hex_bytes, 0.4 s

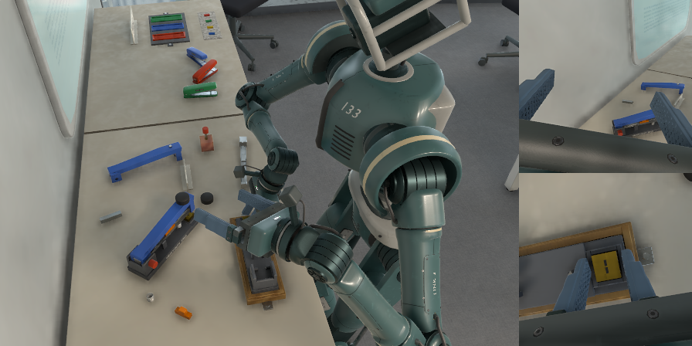R -29 1005 888, -42 90 -8, -20 0 98, 37. L -61 638 590, -80 7 59, 57 38 73, 110. Base. Camera 1860, 0 69 73, 100 0 0

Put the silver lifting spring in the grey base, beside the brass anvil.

AB868F7E387182C72D9C5800800800800800800000800800800
